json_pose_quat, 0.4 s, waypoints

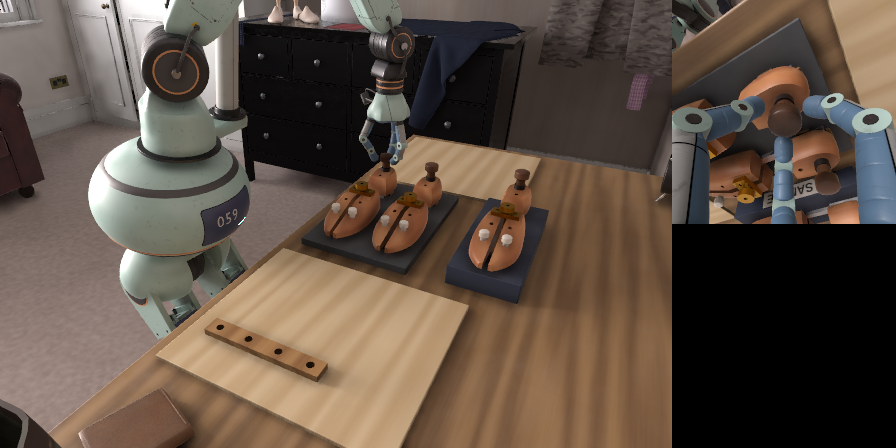R 282 319 109, 0 0 -100, 85 52 0, 39, tips 0 -27 147, 24 13 146, -24 13 146. Base. Camera 701 -684 538, -42 76 -49, 88 48 0
{"arm": {"position": [0.282, 0.319, 0.109], "rotation": [0.002, 0.490, 0.872, 0.001], "gripper": 0.039, "thumb": [0.000, -0.027, 0.147], "index": [0.024, 0.013, 0.146], "middle": [-0.024, 0.013, 0.146]}, "base": [0.000, 0.000, 0.000]}

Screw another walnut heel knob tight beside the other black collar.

{"arm": {"position": [0.282, 0.318, 0.109], "rotation": [0.002, 0.067, 0.998, 0.002], "thumb": [0.000, -0.028, 0.147], "index": [0.024, 0.013, 0.147], "middle": [-0.024, 0.014, 0.146]}}
